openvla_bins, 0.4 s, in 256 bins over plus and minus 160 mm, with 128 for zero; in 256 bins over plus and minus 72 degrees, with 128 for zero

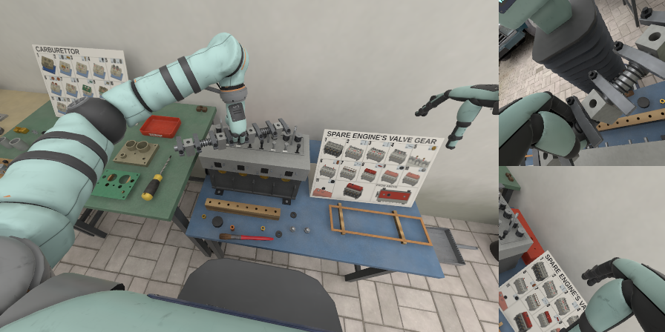R 395 -83 402, 1 59 80, -5 -80 59, 81, tips 13 -10 103, 18 89 104, 3 90 105. L -41 -78 536, -10 36 93, -36 -88 30, 0, tips 13 -39 102, 18 -44 105, 4 -41 104. Base. Head 9 51. Camera 1457, -1 -59 -81

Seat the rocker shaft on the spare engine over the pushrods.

128 128 128 128 128 128 255 128 128 128 128 128 128 128 128 128 158 130 163 128 152 161 0 128 128 128 128 128 128 128 128 128 128 128 128 128 128
